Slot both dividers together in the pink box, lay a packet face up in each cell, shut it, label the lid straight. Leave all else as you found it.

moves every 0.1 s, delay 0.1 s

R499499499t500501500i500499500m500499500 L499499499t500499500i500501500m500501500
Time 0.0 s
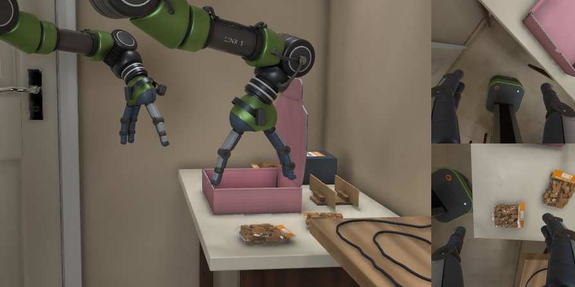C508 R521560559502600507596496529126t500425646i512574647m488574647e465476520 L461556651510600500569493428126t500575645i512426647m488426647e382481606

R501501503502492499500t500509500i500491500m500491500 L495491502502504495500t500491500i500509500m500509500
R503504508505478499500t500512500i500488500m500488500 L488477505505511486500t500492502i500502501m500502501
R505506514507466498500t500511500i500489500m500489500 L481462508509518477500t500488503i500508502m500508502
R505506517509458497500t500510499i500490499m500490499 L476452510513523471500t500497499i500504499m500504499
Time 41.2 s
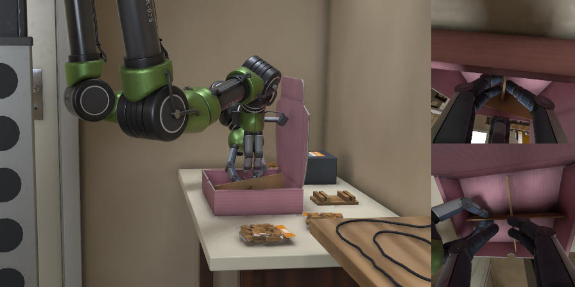C508 R524570637498599510512510401014t500484645i512515647m488515647e474529547 L522582649497586450600507506001t500510645i512491646m488492646e429530638

Lt500499500i500501500m500501500
Lt500495498i500505498m500503498
Lt500490496i500508497m500506497
Lt500490495i500508496m500507496
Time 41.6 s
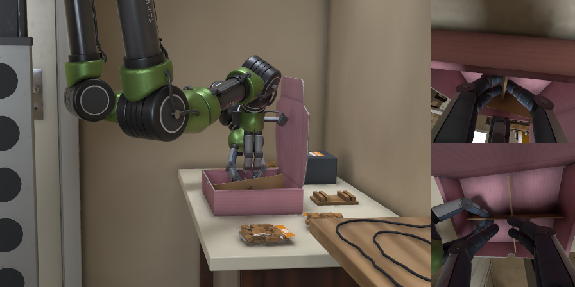C508 R524570637498599510512510401014t500484645i512515647m488515647e474529547 L522582649497586450600507506001t500510645i512491647m488493647e429530638

Lt500491496i500508497m500508497
Li500508497
hold
hold
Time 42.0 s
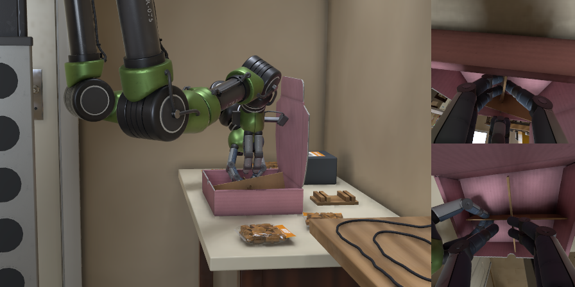C508 R524570637498599510512510401014t500484645i512515647m488515647e474529547 L522582649497586450600507506000t500509644i512493646m488494646e429530638

Lt500486493i500513494m500512494
L499499500t500479488i500518491m500517491
R499500501 L500499501
R499500503 L500499503500499500500
R499500505 L501499505
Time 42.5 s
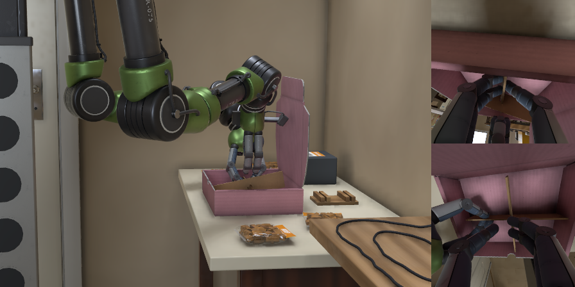C508 R524570637498599510512510401014t500484645i512515647m488515647e474529547 L522582650497586450600507506000t500508644i512493646m488495646e429530638

R499499505 L500500505500498500500t500480489
L500500504
L500501501
hold
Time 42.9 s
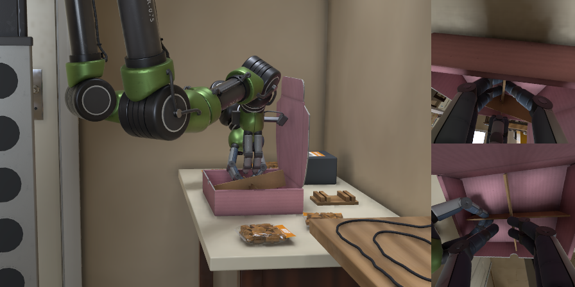C508 R524570639498599510512510401014t500484645i512515647m488515647e475529548 L523582651498586449599507508000t500508644i512493646m488495646e429530639

hold
hold
R494501497498499492500t500497500i500503500m500503500
R490503494496499485500
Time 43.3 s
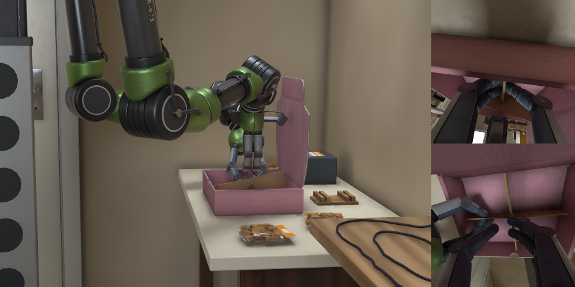C508 R524570639498599510512511401014t500484645i512515647m488515647e475529548 L523583651498586449599507508000t500508644i512493646m488495646e430530639

R485505492494498479500
R485504492493498477500i500501500
R484506492493498477500
R485507492493498478500
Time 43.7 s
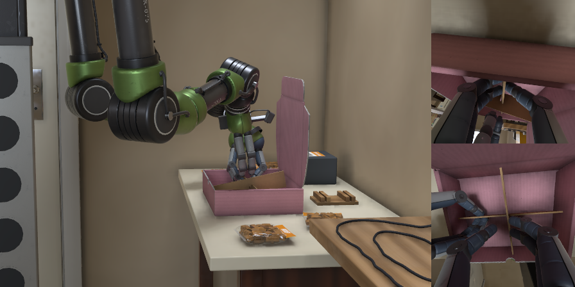C508 R521571637518598504515502401020t500481645i512518647m488518647e470530543 L523582651498586449599507508000t500508644i512493646m488495646e430530639

R489511493495499483500
R493514495497499488500
R496518497
R498518498
